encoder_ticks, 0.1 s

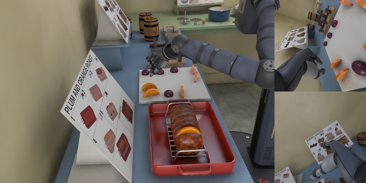R joints 38 67 -12 140 -125 59 -67, 481 -179 429, 42 84 -35, 90 -43 5, 96, tips 15 -12 123, 21 106 124, 4 106 125, -13 107 122, -28 104 102. L joints 12 56 -19 116 70 -48 -61, 520 250 112, 58 5 -81, -20 98 -8, 6, tips 15 -32 125, 16 -62 125, 6 -43 74, -10 -40 66, -22 -39 59. Torso joints 766. Base. Camera 412 1250 591, 15 -86 -50, -99 -14 -6
2479,2811,1910,3645,631,2718,1287,96,15,-12,123,21,106,124,4,106,125,-13,107,122,-28,104,102,2188,2685,1831,3366,2840,1498,1359,6,15,-32,125,16,-62,125,6,-43,74,-10,-40,66,-22,-39,59,766,0,0,2048

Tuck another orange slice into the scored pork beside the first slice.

2480,2811,1910,3646,631,2718,1288,96,15,-12,123,21,106,124,4,106,125,-13,107,122,-28,104,102,2190,2663,1813,3358,2812,1507,1362,6,15,-31,125,16,-62,125,6,-43,73,-10,-40,66,-21,-39,59,766,0,0,2048
